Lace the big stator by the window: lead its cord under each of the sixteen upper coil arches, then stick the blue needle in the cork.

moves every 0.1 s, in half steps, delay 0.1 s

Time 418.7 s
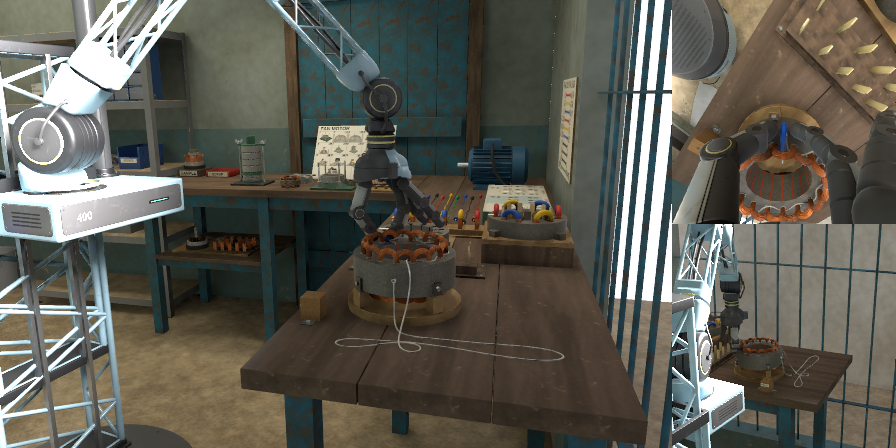C513 R523571538500600500594500535013t500480676i530620661m500516678r470624657e437422529

Rt500505500m500494500
Rt500505500m500494500
R499502501t500502499m500496498
R496500510500502500500t500507497i500502498m500488495r500495504
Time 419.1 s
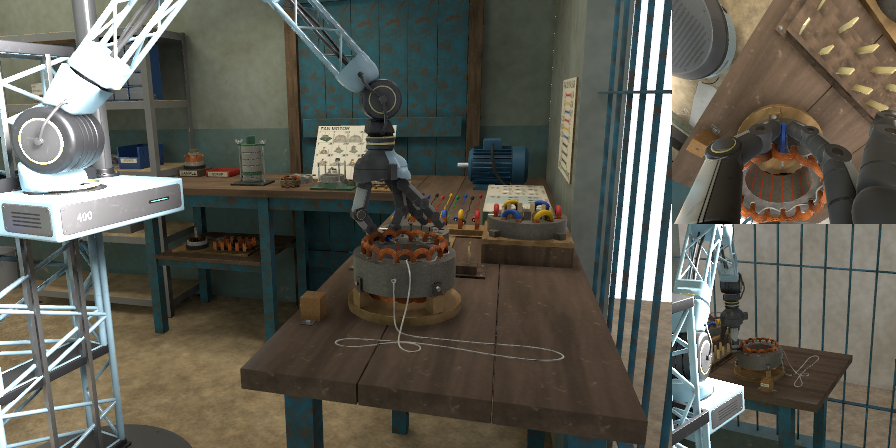C513 R523571538500600500594500535005t500484676i530620661m500513680r470624657e437422529

R493496521500504500500t500511495i500498502m500482492r500493506
R491496534500506500500t500512496i500494504r500493506
R488498545500506500500i500493505r500492506
R478500552500500500500i500493505r500492506
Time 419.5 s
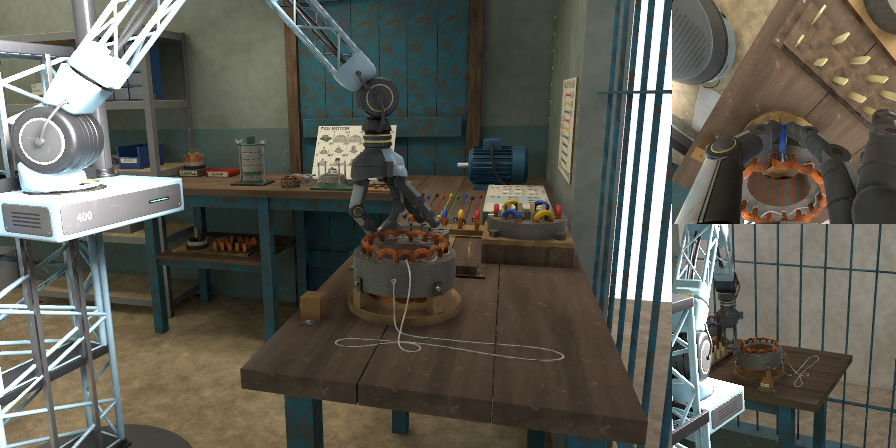C513 R522570544500600500595500532003t500484676i530615665m500511678r470618663e436421532

R464500555500492500500i500492505r500492506
R446500547500480500500i500492505r500492505e484488538
R434500533500472500500i500493504r500492505e477484528
R435500507501468501500i500493504r500492505e479484510
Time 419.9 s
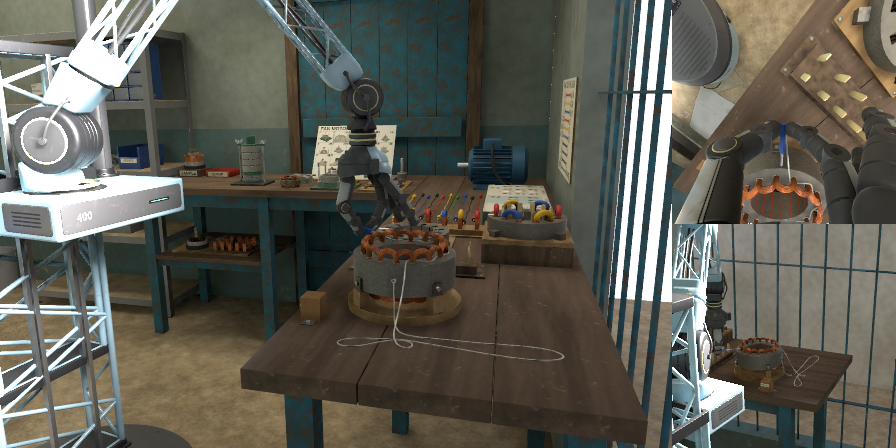C513 R513570554500600500591500541003t500484677i530606671m500511678r470608669e432418537

R447500479501468501500i500494503r500492505
R474502453501472501500
R498504438501478501500i500496502r500496502
R512504444501486501500i500496502
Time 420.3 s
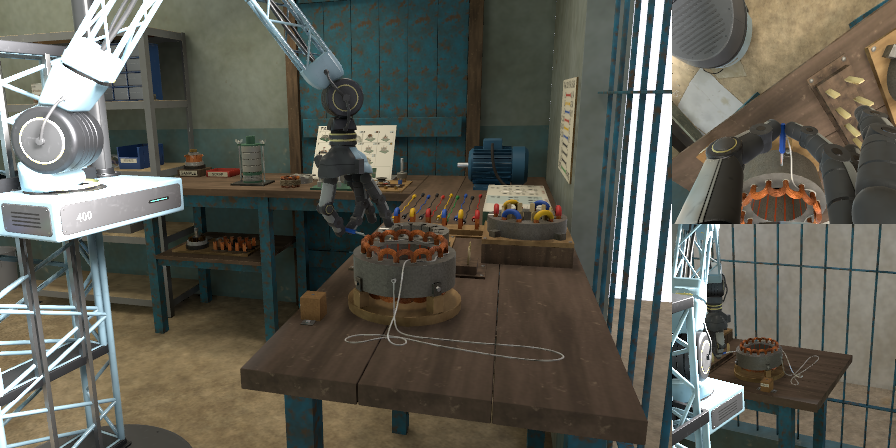C513 R504570549500600500580500560003t500484677i530599674m500510678r470600675e426414534

R516502456500492500500
R510500476i500497501r500499500
hold
Ri500498500r500498501
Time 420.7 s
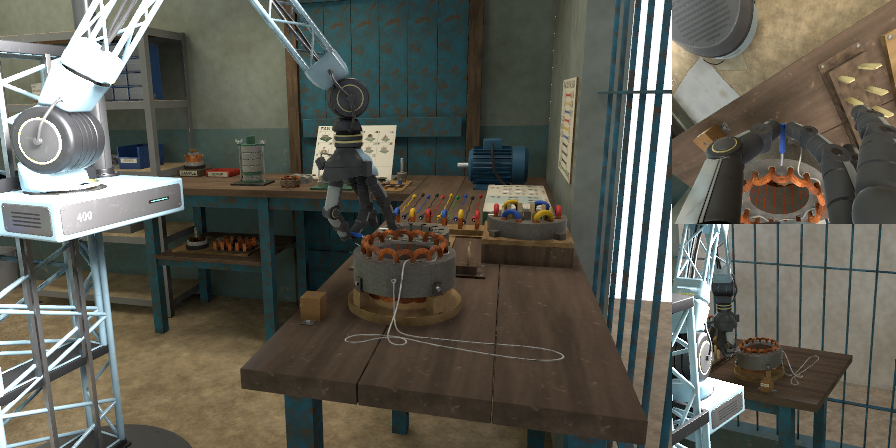C513 R507570542500600500577500564003t500484677i530595676m500510678r470598675e427415528

Rr500497501
R500502497
R507502490504502504500
R519500479511504509500
